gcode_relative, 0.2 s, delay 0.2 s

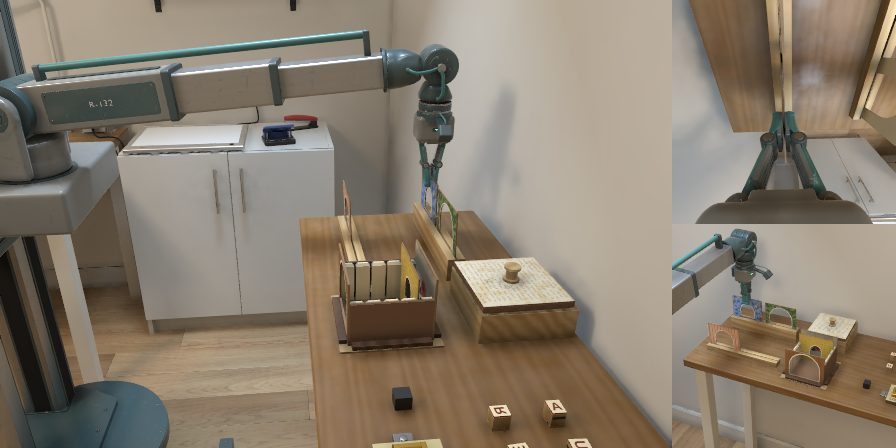R 855 -81 122, 0 0 -100, -100 0 0, 1. Base. Camera 564 -1112 501, 9 91 -41, 100 -10 -1

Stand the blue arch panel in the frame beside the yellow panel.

G91 G1 X-10.6 Y-5.3 Z37.6 A0.0 B0.0 C0.0 S0.0
